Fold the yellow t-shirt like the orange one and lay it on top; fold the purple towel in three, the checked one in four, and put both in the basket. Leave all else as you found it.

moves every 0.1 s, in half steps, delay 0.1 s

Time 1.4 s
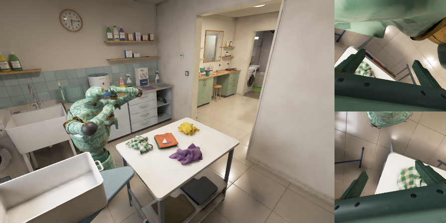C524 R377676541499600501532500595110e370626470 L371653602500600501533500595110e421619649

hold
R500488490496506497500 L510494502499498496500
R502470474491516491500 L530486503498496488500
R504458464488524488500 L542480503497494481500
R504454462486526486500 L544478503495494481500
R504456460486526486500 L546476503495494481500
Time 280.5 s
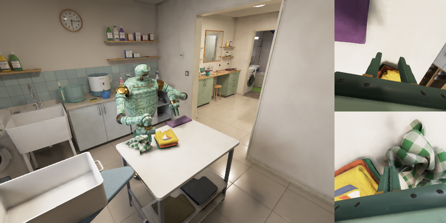C524 R460692527507600496400507496002e395654562 L524673614526591467556458429039e548644689

R475432504491490507500
R473432502491490507500
R473432502491492507500
R473430504491492505500
R472428508490488502500e464442474
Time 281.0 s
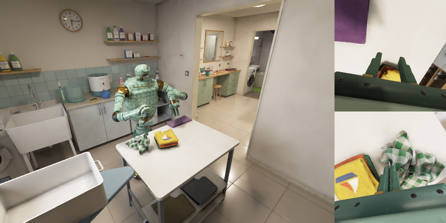C524 R454675528503599487401501487002e388646556 L524673614526591467556458429039e548644689

R474426514488486498500
R473424516488486496500
R473422516488486496500e460440484
R473422516488486496500e462436486
R475422518488486496500e467442491
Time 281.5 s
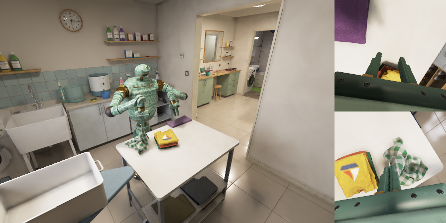C524 R447655532507597477403501475002e378631551 L524673614526591467556458429039e548644689

R475422518488486496500e470450495
R473420518488486498500e468446497
R473420518488486498500e468442499
R475422516488486496500e471446502
R484420514487486494500e473444504
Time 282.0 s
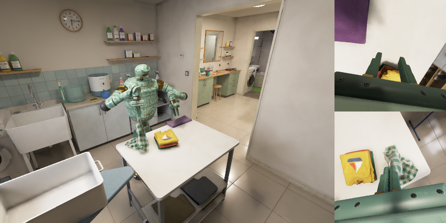C524 R440635536513593467407500463002e370617550 L524673614526591467556458429039e548644689

R490416513487486492500e479446505
R494412513487488492500e485446506
R492412511487488492500e487448508
R494414511487488492500e489452508
R494414511487488492500e491460507
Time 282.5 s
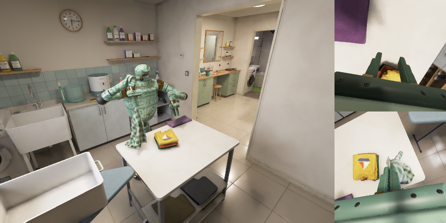C524 R438613539524588458412501453002e364603551 L524673614526591467556458429039e548644689

R494414511485488492500e490458511
R494414511485488492500e490456513
R492414513485488492500e490456515
R494412513487488492500e489454517
R494412513487488492500
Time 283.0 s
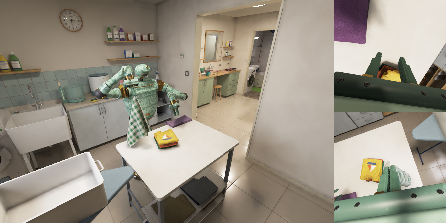C524 R436591542535580451418501443002e362591554 L524673614526591467556458429039e548644689

R494420511487488492500
R495448507491492494500
hold
hold
hold
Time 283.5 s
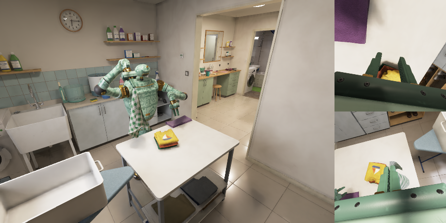C524 R435578544542574447422500438002e361584557 L524673614526591467556458429039e548644689

hold
hold
hold
hold
R500498502
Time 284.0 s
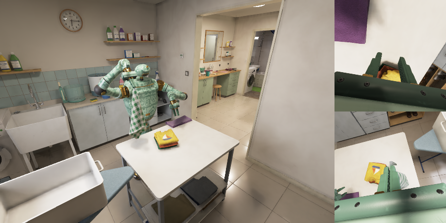C524 R435578544541574447422500438002e361584556 L524673614526591467556458429039e548644689

hold
hold
hold
hold
hold
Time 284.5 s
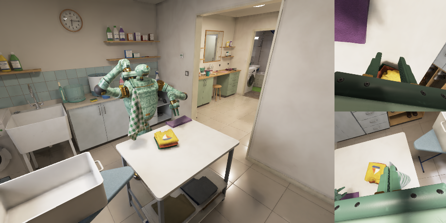C524 R435578544541574447422500438002e361584557 L524673614526591467556458429039e548644689

hold
hold
hold
hold
hold
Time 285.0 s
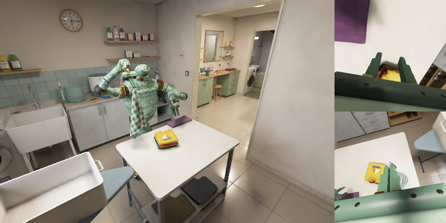C524 R435578544541574447422500438002e361584556 L524673614526591467556458429039e548644689

hold
hold
hold
hold
hold
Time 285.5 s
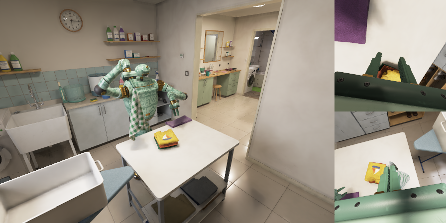C524 R435578544541574447422500438002e361584557 L524673614526591467556458429039e548644689

hold
hold
hold
hold
hold
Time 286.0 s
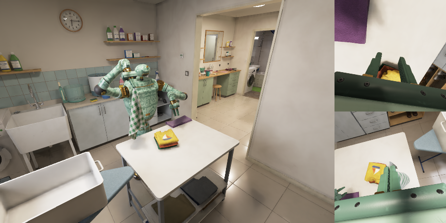C524 R435578544541574447422500438002e361584556 L524673614526591467556458429039e548644689

hold
hold
hold
hold
hold
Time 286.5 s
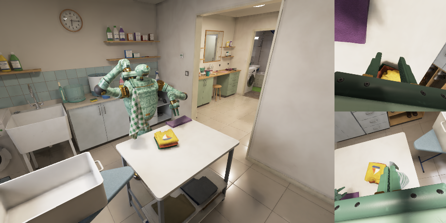C524 R435578544541574447422500438002e361584556 L524673614526591467556458429039e548644689

hold
hold
hold
hold
R498490502e495490503 L500490500e506476503
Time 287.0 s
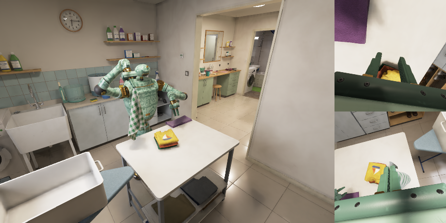C524 R435578544541574447422500438002e361584556 L524673614526591467556458429039e548644689

R497476504e491472509 L500476502e507448505
R497460506e488456512 L500458502e505430507
R497450506e490448513 L498448502e503424507
R498440502498500498500e494442513 L498440500e503418505
R500444500e496446512 L498444500498500500500e501426506
